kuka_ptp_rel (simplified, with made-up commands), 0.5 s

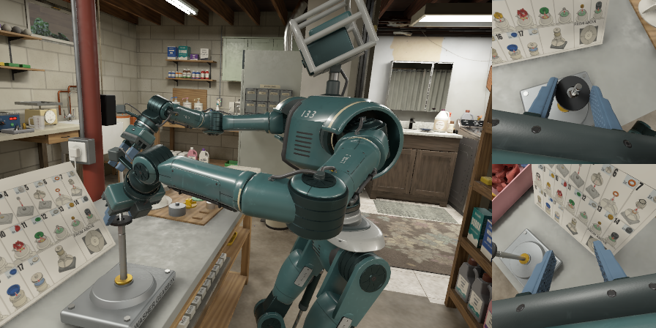R joints 83 28 -73 85 -116 68 28, 632 -67 287, 57 30 -77, 47 -88 0, 55. L joints 73 49 -73 91 -88 51 -19, 588 152 219, 41 -57 -71, -81 -58 0, 47. Torso joints 433. Base. Camera 459 859 507, -21 -95 -22, -98 20 5

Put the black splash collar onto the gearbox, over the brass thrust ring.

R: PTP_REL {A1 0.01, A2 -0.05, A3 -0.01, A4 -0.09, A5 0.02, A6 0.00, A7 -0.04}
L: PTP_REL {A1 -1.19, A2 -0.20, A3 -0.31, A4 -0.37, A5 -0.44, A6 -1.17, A7 -0.58}
L: GRIP(37.5)
